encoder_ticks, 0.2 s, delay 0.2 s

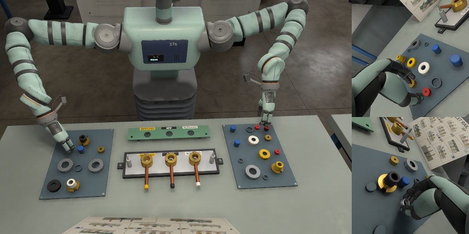R joints 59 105 -65 115 116 -37 -5, 462 -372 25, -1 0 -100, 83 56 0, 12, tips 13 27 104, 21 52 105, 6 51 105. L joints 74 118 -73 139 80 -51 70, 406 358 72, 0 0 -100, -100 1 0, 32, tips 13 -17 104, 20 -62 105, 5 -62 105. Torso joints 198. Base. Camera 988 -31 771, -65 7 -75, 7 100 2
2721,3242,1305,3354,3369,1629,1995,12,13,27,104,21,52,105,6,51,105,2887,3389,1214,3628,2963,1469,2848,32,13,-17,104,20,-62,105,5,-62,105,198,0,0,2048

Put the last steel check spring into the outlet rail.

2788,3257,1372,3348,3492,1481,1996,0,15,43,99,19,43,103,5,43,101,2887,3388,1214,3627,2963,1469,2848,33,13,-17,104,20,-62,105,5,-62,105,198,0,0,2048
